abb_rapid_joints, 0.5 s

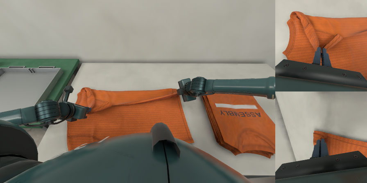R joints 86 33 -122 90 -132 40 -28, 570 -157 858, 52 11 -85, -77 -37 -52, 2. L joints -22 79 -16 133 -156 47 57, 356 314 881, 56 -9 -82, -13 -99 1, 6. Torso joints 455. Base. Head 10 50. Camera 105 13 1378, 63 11 -77, 17 -98 0
T_ROB_R: MoveAbsJ [86.1,33.0,-121.5,90.2,-131.8,40.0,-28.4], vmax, fine, tool0;
T_ROB_R: g_MoveTo 2.5;
T_ROB_L: MoveAbsJ [-22.3,78.5,-16.1,133.1,-155.6,47.3,56.9], vmax, fine, tool0;
T_ROB_L: g_MoveTo 5.7;
Set_torso [454.6];
Set_base [0.0,0.0,0.0];
Set_head [10.1,50.0];

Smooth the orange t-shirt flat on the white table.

T_ROB_R: MoveAbsJ [83.2,33.6,-122.1,91.0,-137.2,39.5,-26.0], vmax, fine, tool0;
T_ROB_R: g_MoveTo 0.0;
T_ROB_L: MoveAbsJ [-24.7,77.8,-17.6,132.0,-160.9,44.3,58.3], vmax, fine, tool0;
T_ROB_L: g_MoveTo 7.2;
Set_base [-0.1,0.0,0.0];
